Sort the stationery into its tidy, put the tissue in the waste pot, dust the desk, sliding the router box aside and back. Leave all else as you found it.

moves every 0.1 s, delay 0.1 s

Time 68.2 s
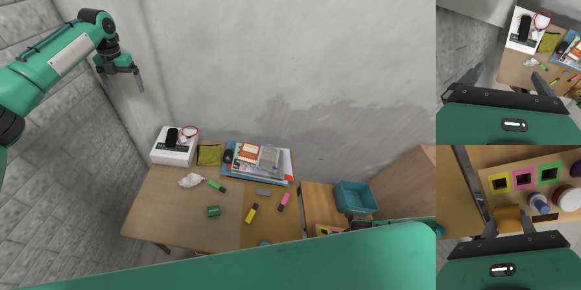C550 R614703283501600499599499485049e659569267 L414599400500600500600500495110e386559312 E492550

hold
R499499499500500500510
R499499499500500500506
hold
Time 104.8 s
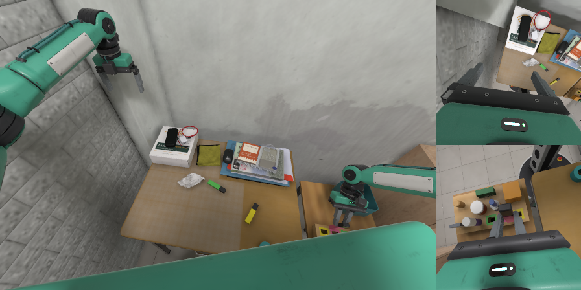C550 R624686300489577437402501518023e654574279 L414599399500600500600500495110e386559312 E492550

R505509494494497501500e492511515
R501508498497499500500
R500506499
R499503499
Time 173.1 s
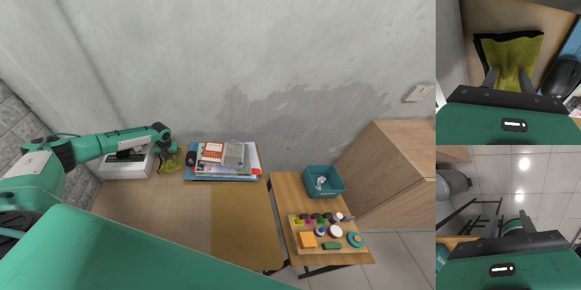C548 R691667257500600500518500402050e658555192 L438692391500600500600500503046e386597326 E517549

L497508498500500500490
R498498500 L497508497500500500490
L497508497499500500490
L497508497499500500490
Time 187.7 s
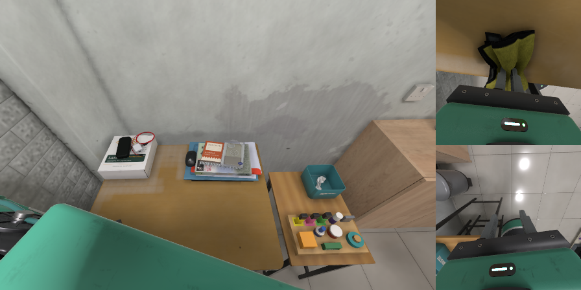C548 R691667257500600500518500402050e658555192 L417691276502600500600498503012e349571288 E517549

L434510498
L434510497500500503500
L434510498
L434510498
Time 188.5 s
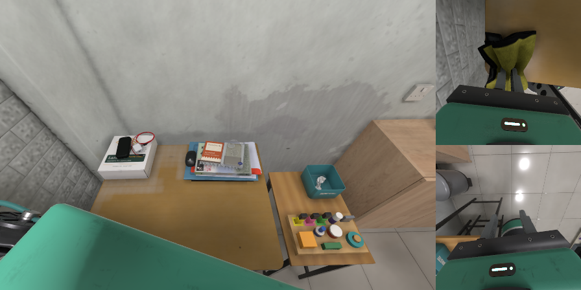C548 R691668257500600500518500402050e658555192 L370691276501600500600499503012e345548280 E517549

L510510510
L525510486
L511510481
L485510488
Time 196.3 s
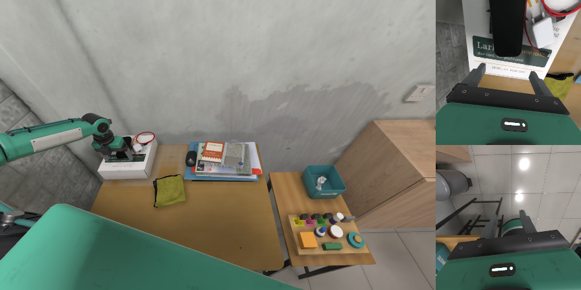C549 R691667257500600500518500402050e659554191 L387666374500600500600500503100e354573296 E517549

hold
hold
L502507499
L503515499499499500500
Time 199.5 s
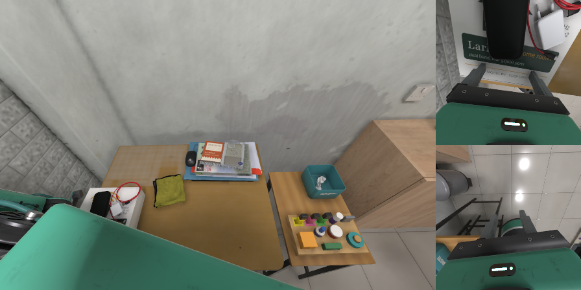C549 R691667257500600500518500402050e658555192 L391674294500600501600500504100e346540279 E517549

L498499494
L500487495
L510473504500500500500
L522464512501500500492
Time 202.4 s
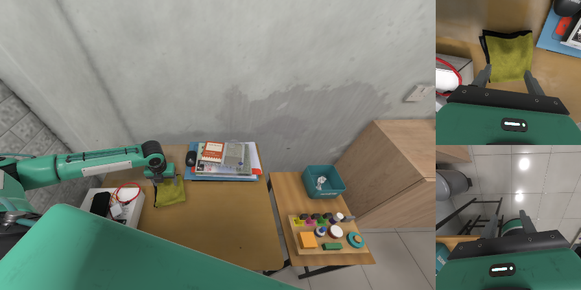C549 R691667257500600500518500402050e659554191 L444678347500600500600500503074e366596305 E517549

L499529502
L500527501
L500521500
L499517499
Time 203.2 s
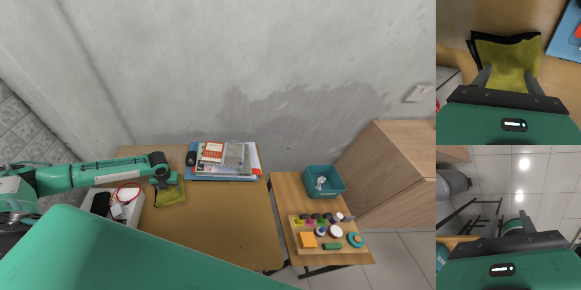C548 R691667257500600500518500402050e659555192 L444692349500600500600500503067e370602306 E517549

L498505499500500500490
L498505499500500500490
L498505499500500500490
L498505499499500500490
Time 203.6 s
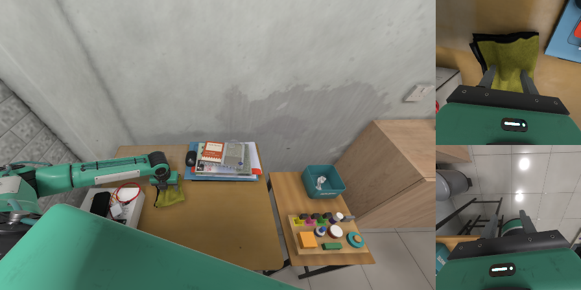C549 R691667257500600500518500402050e658555192 L444692349500600500600500503046e370602306 E517549

L498505499499500500490
L498505499500500501490
L498505498500500500490
L498505498500500500490
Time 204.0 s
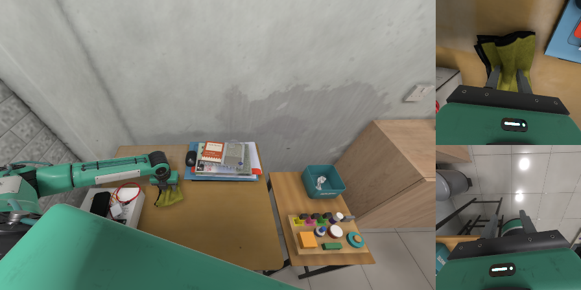C549 R691667257500600500518500402050e658555192 L444692349500600500600500503029e370603306 E517549

L498505498500500500490
L498505498500500500490
L498505498499500500490
L498505499499500500490
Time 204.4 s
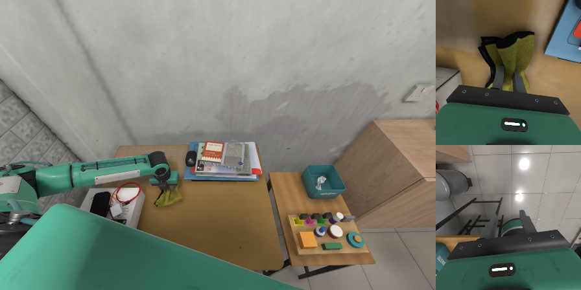C549 R691667257500600500518500402050e658555192 L444692349500600500600500503014e370602306 E517549

L498505499500500500493
L498505499500500500493
L498505499500500501494
hold
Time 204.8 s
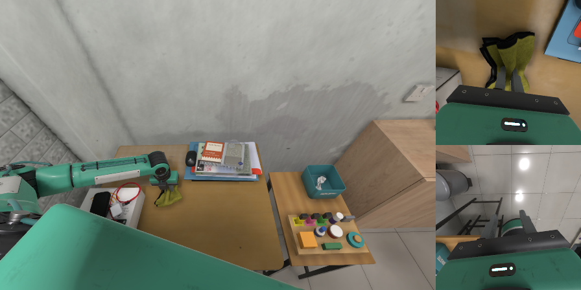C549 R691667257500600500518500402050e658555192 L444692349500600500600500503012e370603306 E517549

hold
hold
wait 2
L509506511
L519506525
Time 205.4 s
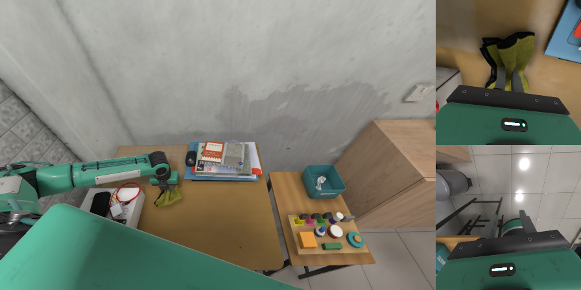C548 R691667257500600500518500402050e659555192 L445692350500600500600500503012e371604307 E517549

L516506542
L506506553e526508522
L498506560
L496506561500500500500
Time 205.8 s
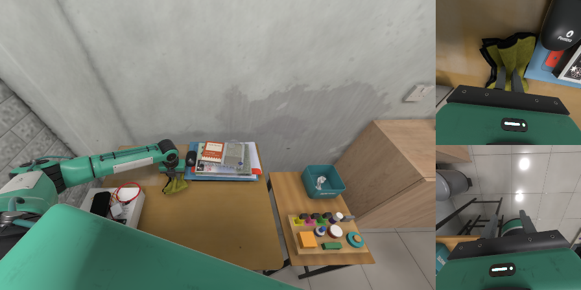C548 R691667257500600500518500402050e658555192 L450692374500600499600500503012e381607316 E517549

L495506560
L496506559
L496506560504500500500
L496506560506500501500
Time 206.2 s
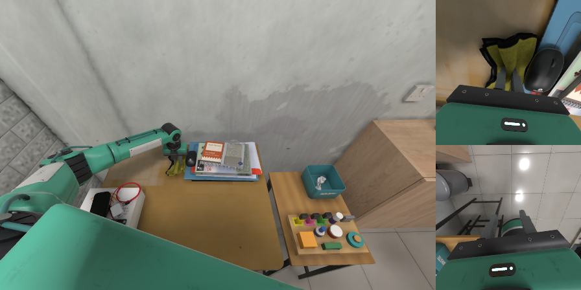C548 R691667257500600500518500402050e658555192 L449692395501600500600499503012e395609325 E517549

L496506560510500501500
L494505555511500501500
L480505535508500501500e511496508
L470506511
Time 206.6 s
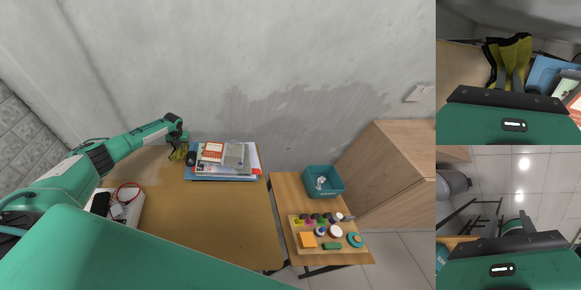C549 R691667257500600500518500402050e658554192 L446692416500599511600500503012e405608332 E517549

L488506486499500500500
L515507472495500500500
L521506490498500501500
L507506516503500500500
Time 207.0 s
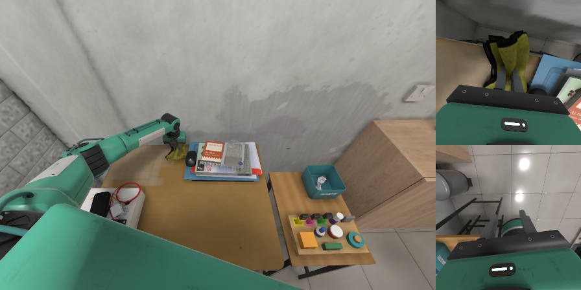C548 R691667257500600500518500402050e659554192 L447692411499600510600501503012e403609330 E517549

L480506520
L454506509
L438506499
L435506496501500501500e472493489
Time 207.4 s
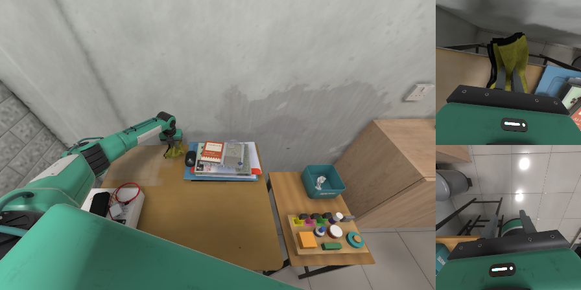C549 R691667257500600500518500402050e658554191 L433691417501599513600499503012e398607328 E517549

L437507496e475492490
L437507497501500501500
L438507496501500501500
L437507496502500501500
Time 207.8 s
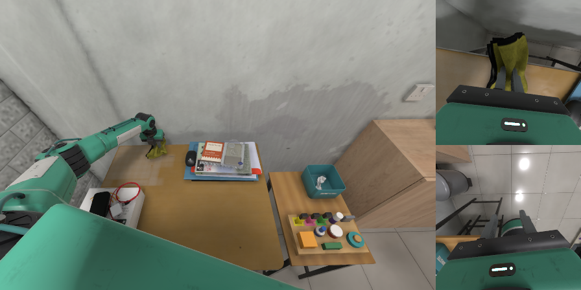C549 R691667257500600500518500402050e658554192 L410691416501599515600499503012e388604324 E517549

L437507496502500501500
L437507496502500501500
L438507495503500501500
L438507495504500502500
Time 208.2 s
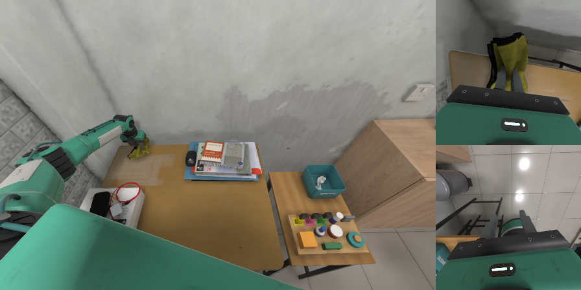C549 R691667257500600500518500402050e658554192 L386691415501598519600499503012e381602320 E517549

L438507495504500502500
L441507493503500501500
L461508480499500501500e488496490
L485508471496500501500e481493484
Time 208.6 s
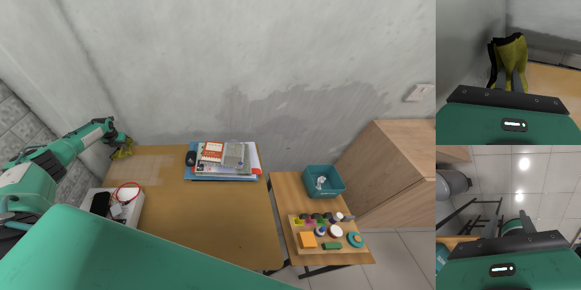C549 R691667257500600500518500402050e658554192 L365691412500597523600499504012e376600316 E517549

L512508490497501501500
L526507516500501500500
L511507522502501499500
L483507507503500500500
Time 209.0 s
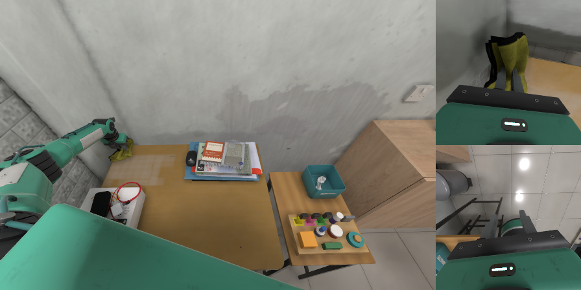C548 R691667257500600500518500402050e658555192 L370691414499598521600500503012e379601318 E517549

L477508480499500500500
L486508457494500500500
L495508446490500500500
L500508443489500500500e472484475
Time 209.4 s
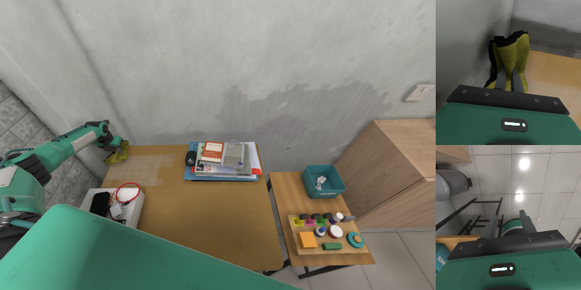C549 R691667257500600500518500402050e659554192 L364691401499599517600500503012e369597309 E517549

L502508444489500500500
L502508444489501499500
L501508444491501499500
L501508443493500499500
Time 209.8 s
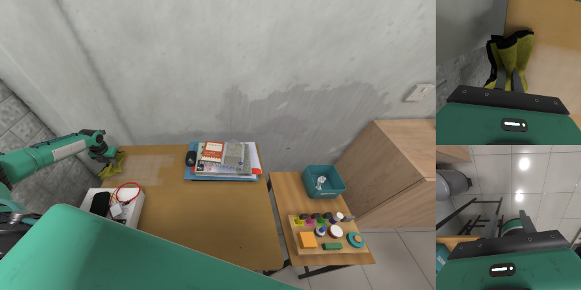C549 R691667257500600500518500402050e658554192 L365691380499600504600500503012e358588299 E517549

L501508442495500499500
L504507447
L517507464
L527507487
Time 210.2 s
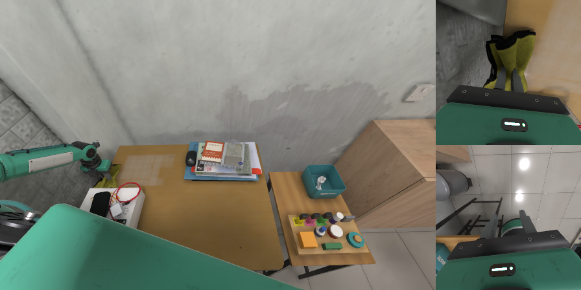C548 R691667257500600500518500402050e659554192 L368691362500600501600500503012e352577292 E517549

L508507512
L483507524
L478507506
L492507479
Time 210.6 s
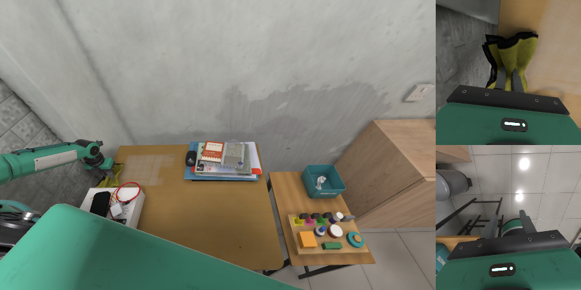C549 R691667257500600500518500402050e658555192 L366691366501600500600499503012e353581293 E517549

L517507475
L539507486
L553507497
L556507500
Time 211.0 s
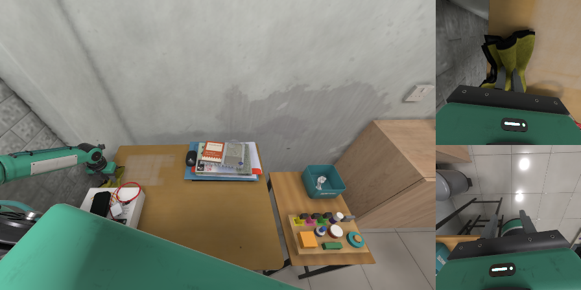C548 R691667257500600500518500402050e659554192 L379691361499600500600501503012e353580293 E517549

L556507500e511520511
L556507500e513521512
L555507500
L556507499
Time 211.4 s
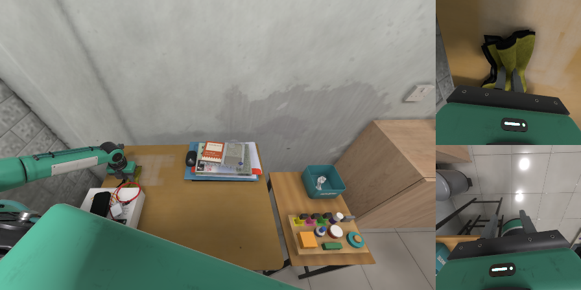C548 R691667257500600500518500402050e659555192 L400692362499600500600501503012e357588297 E517549

L555507499500500499500
L555507500
L556507500
L555507499
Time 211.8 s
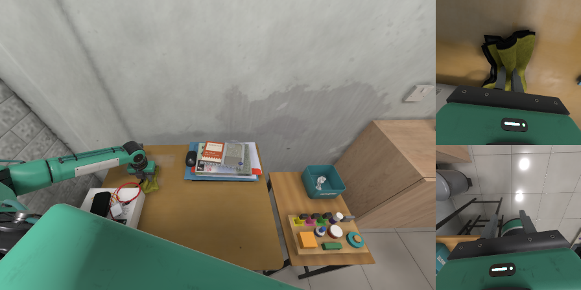C548 R691667257500600500518500402050e659555192 L425692363499600500600501503012e364597302 E517549

L556507499
L552507502
L533507516e526518518
L512507531
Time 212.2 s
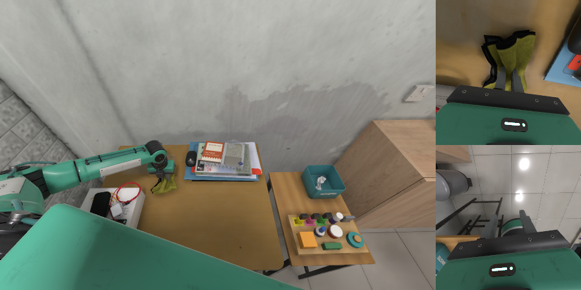C548 R691667257500600500518500402050e658555192 L441692365499600500600501503012e375607309 E517549

L500507541
L497507541
L497507527
hold
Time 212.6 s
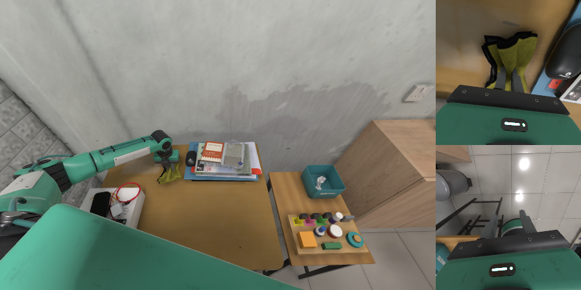C548 R691667257500600500518500402050e658555192 L441692380500600499600500503012e382609315 E517549

L498506501
hold
L494507500
L475507500
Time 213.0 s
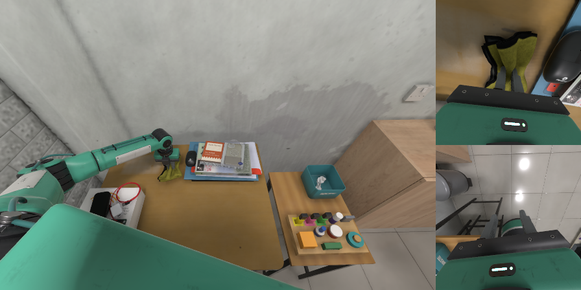C548 R691667257500600500518500402050e658555192 L441692381501600500600499503012e382609315 E517549

L452507498
L438507496
L437507495499500501500
L436507496
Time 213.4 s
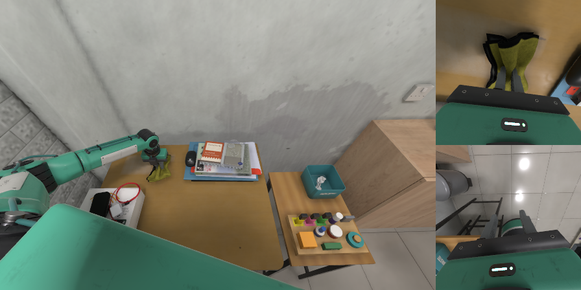C548 R691667257500600500518500402050e658554192 L421692380501600501600499503012e372602309 E517549

L438507496
L438507496
L438507496e485484490
L437507495
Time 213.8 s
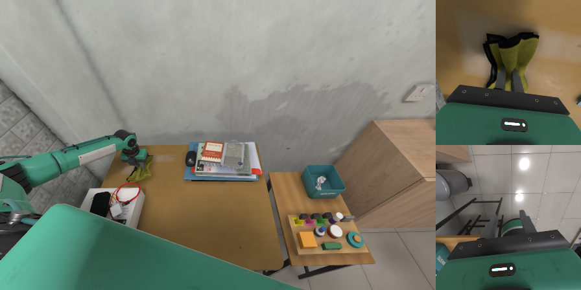C548 R691667257500600500518500402050e658555192 L397692380501600501600499503012e364595303 E517549

L438508495
L437508495
L442507498
L461507513502500501500
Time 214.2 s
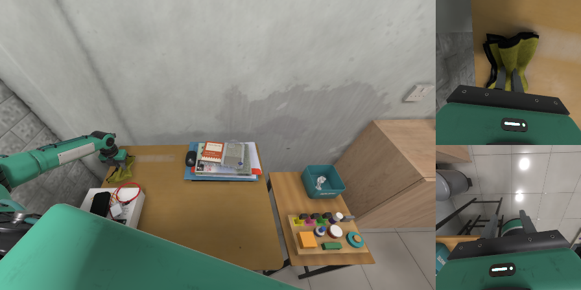C548 R691667257500600500518500402050e658555192 L371692380501600501600499503012e360591300 E517549

L481507530505500501500
L495507541507500501500
L502507542508500501500
L520507529504500501500
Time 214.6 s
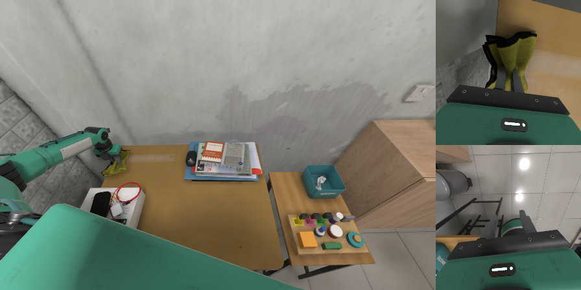C548 R691667257500600500518500402050e658555192 L369692394500600508600500503012e366596306 E517549

L540507513500501500500
L553507503498501500500
L555507500497500499500e514508513
L556507500496500499500
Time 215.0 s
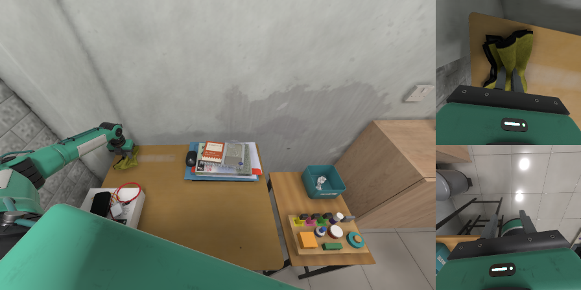C548 R691667257500600500518500402050e659555192 L387692397499600507600501503012e371599311 E517549

L555507501496500499500
L555507500497500499500
L555507500497500499500
L555507500
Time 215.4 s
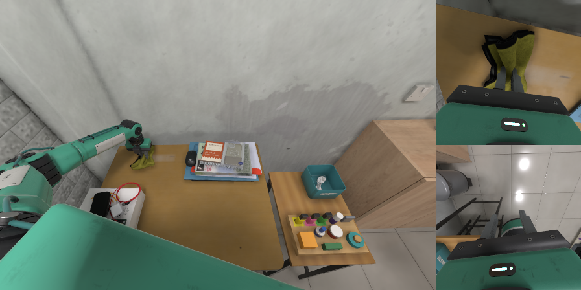C549 R691667257500600500518500402050e659555192 L409692398499600503600501504012e379603316 E517549

L555507500498501499500
L555507499
L555507499
L554507499499500499500
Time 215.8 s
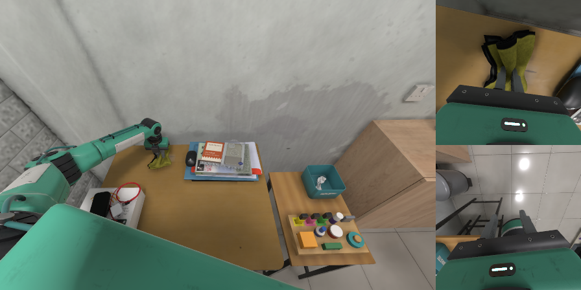C549 R691667257500600500518500402050e659555192 L430692399499600501600501503012e388608321 E517549

L549507497e526509512
L520507483
L491507471
L481507474
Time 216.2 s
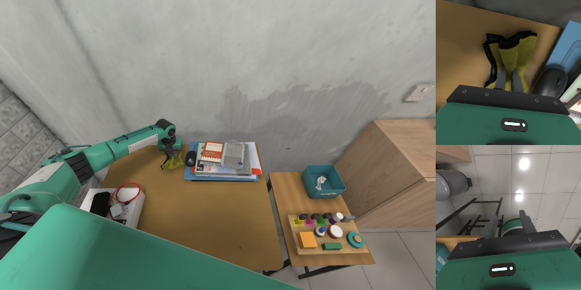C549 R691668257500600500518500402050e658554191 L439692393500600501600500503012e388609320 E517549

L488507486
hold
hold
hold
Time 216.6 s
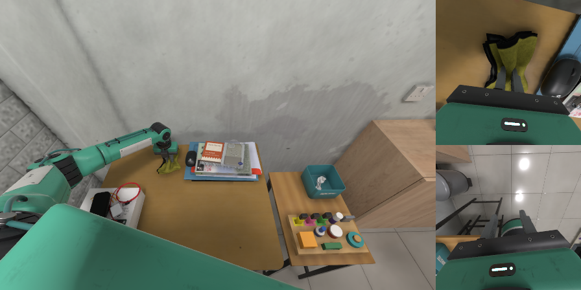C549 R691667257500600500518500402050e658555192 L437692391500600501600500503012e386608319 E517549

L497507497499500501540
L497507497499500500540
L498506497499500500540
L498506497499500500528
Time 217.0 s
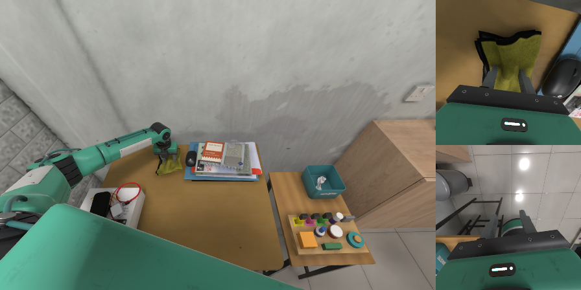C549 R691667257500600500518500402050e659554192 L437692391500600500600500503062e386608319 E517549

L499506498
hold
L499505498
L499496498
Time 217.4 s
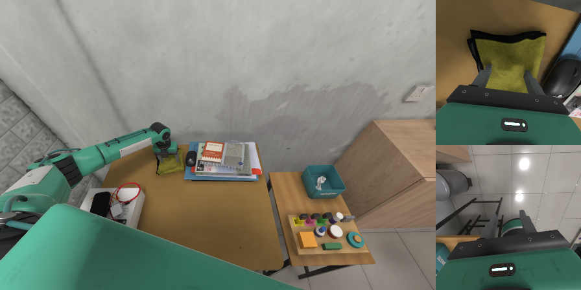C549 R691667257500600500518500402050e658555192 L437692391500600500600500503074e386608319 E517549

L498485497
L495470491
L490460482500500500503
L484461470
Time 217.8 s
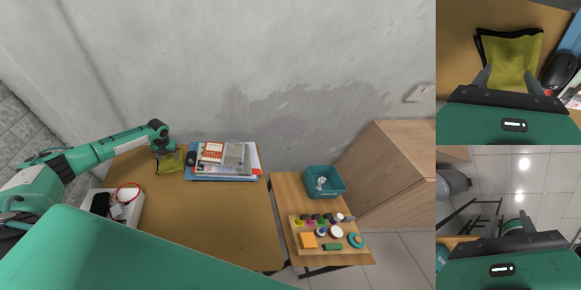C549 R691667256500600500518500402050e658554191 L435681386500600500600500503075e379603316 E517549

L480467462500500500508
L478473457
L477476456500500500505e464466474
L476479454
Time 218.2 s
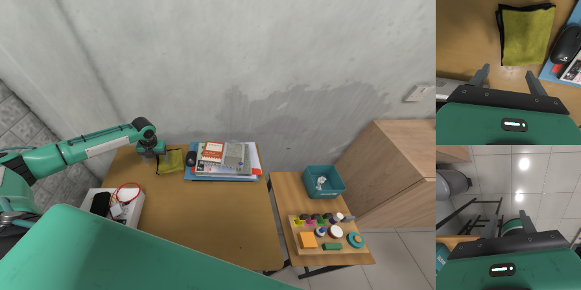C549 R691667257500600500518500402050e659554191 L427669370500600501600500503088e364591306 E517549

L475481452499500499504
L476484452
L475486452499500500505
L475490451
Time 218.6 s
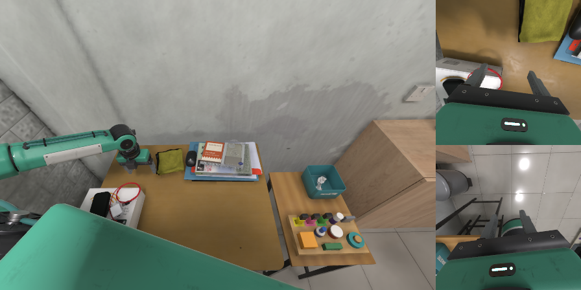C549 R691667257500600500518500402050e659554191 L418662350500600500600500503097e352573294 E517549

L475492450500500500503
L475495449
L475497450
L474500450
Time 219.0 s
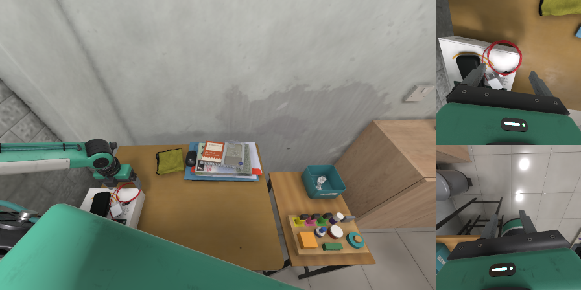C549 R691667257500600500518500402050e659554192 L407660330499600500600501504100e347551284 E517549

L475501450
L475503450e501462484
L475505451
L477506455499501499500
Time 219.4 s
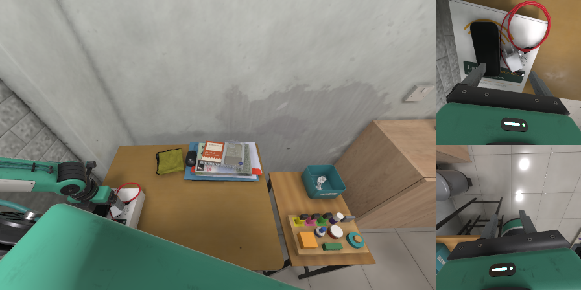C549 R691667257500600500518500402050e659555192 L397661309500600500600500504100e348535278 E517549

L481507460
L486508471500500500500
L491508482
L494506490
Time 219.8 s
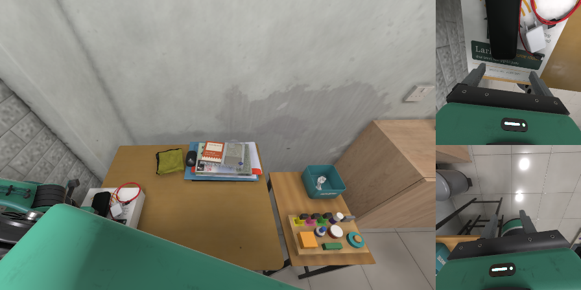C549 R692667257500600500518500402050e659555192 L391664297500600500600500504100e349530276 E517549

L497505494
L498504497
hold
hold
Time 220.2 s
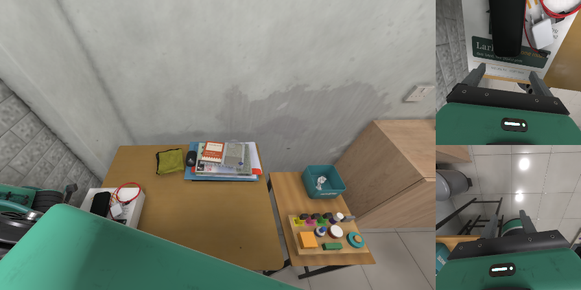C549 R692667257500600500518500402050e659555192 L390666295500600500600500504100e348531276 E517549

L500500499
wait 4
L499500500
hold
L499500500
hold
hold
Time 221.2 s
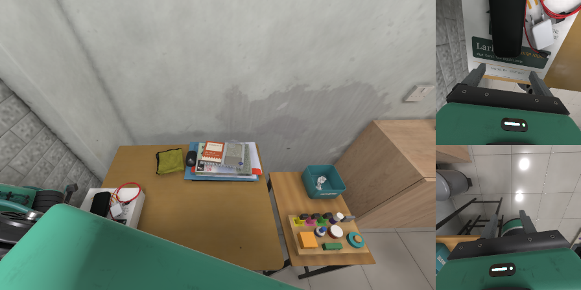C549 R692667257500600500518500402050e659555192 L390666296500600500600500504100e348531276 E517549

hold
L501508498
L502516497
L502520498
L501519498
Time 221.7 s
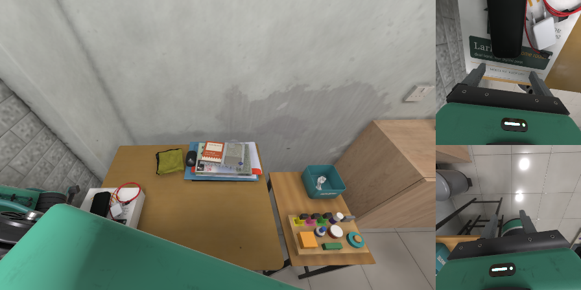C549 R691667257500600500518500402050e659555192 L391670295500600500600500504100e347537278 E517549

L500516498
L500512500
L499511507
L499511516
